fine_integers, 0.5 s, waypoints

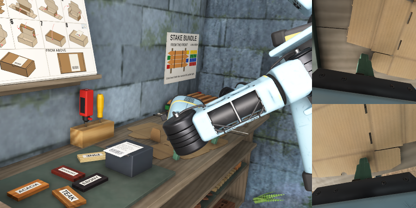R 441 -134 17, 20 10 -98, -10 -99 -12, 0. L 473 126 14, 20 -3 -98, -11 -99 1, 0. Base. Camera -92 1075 466, 56 -79 -23, -81 -59 6
44098,-13383,1659,-30085,1661,-2886,0,47300,12638,1374,30996,-1642,3136,0,0,0,0

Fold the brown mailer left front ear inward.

44104,-13378,1157,-30102,1655,-2839,0,47132,11086,1075,30994,-1641,3066,0,9,15,-4
